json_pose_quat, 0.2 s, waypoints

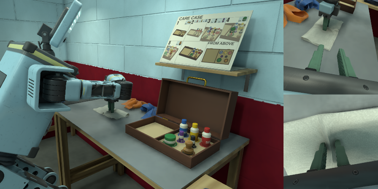R 524 17 14, 0 0 -100, -1 -100 0, 20. L 445 249 115, 20 -90 -38, -98 -21 -2, 31. Base. Camera -225 -1090 477, 66 71 -25, 74 -68 3
{"right": {"position": [0.524, 0.017, 0.014], "rotation": [0.001, -1.000, 0.005, -0.001], "gripper": 0.020}, "left": {"position": [0.445, 0.249, 0.115], "rotation": [0.346, 0.642, -0.525, 0.439], "gripper": 0.031}, "base": [0.000, 0.000, 0.000]}

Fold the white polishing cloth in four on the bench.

{"right": {"position": [0.524, 0.016, 0.013], "rotation": [0.003, -1.000, 0.006, 0.000], "gripper": 0.011}}
